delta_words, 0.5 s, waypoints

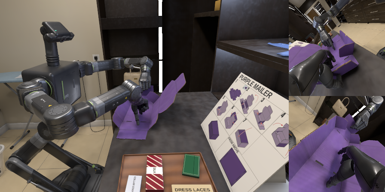R -43 470 835, 14 99 -3, 13 1 99, 70, tips 15 -12 123, 16 103 124, 6 43 75, -10 40 66, -21 39 60. L -28 433 1084, -2 98 -21, 12 21 97, 29, tips 16 -16 107, 16 -76 107, 6 -44 75, -10 -41 66, -21 -39 60. Base. Camera 484, -2 39 92, 100 4 0

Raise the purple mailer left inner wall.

R left 1 down 12 near 3 tipnear 3 tipleft 1 close 15t500500500i503489502m500500500r500500500l500501500 L left 7 up 43 near 60 tipaway 0 close 2t500498499i500500500m500499500r500500501l500500500 B500500500
